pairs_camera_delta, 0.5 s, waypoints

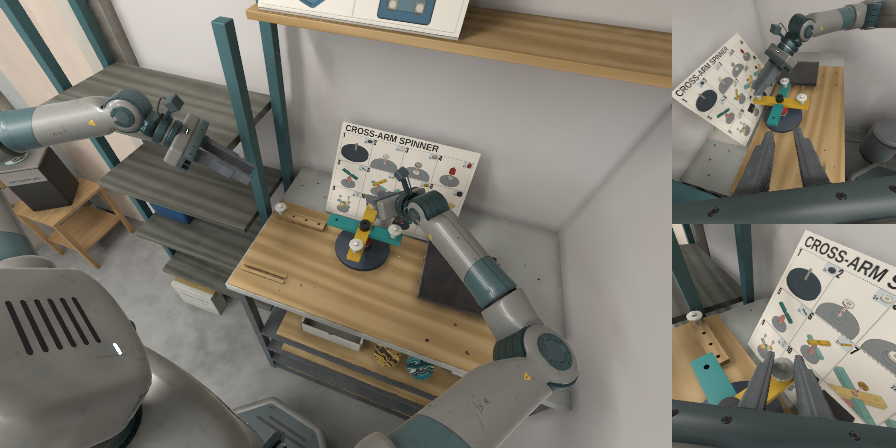R 115 -79 961, -35 -18 92, 91 -32 28, 28. L -209 -120 772, 78 40 48, -1 77 -64, 28. Camera 851, 2 -64 -77

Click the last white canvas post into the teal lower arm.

R: position x=-40 y=-13 z=-16 rotation rx=-0.3 ry=+0.0 rz=+0.2 grip=+4 | L: position x=+0 y=+0 z=+0 rotation rx=+0.0 ry=-0.1 rz=+0.0
